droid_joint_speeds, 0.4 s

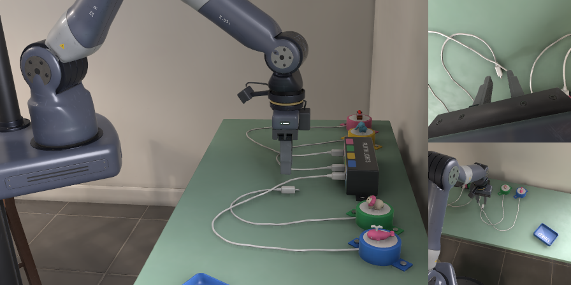R joints 41 50 76 0 55 -10, 451 -335 63, -1 1 -100, 51 86 0, 32. Torso joints 496. Base. Camera 8 -1176 492, 31 88 -37, 93 -35 -6

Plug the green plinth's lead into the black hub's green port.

[0.01, 0.08, -0.09, 0.01, 0.00, -0.02, 0.82, 0.000, 0.000, 0.000, 0.000]
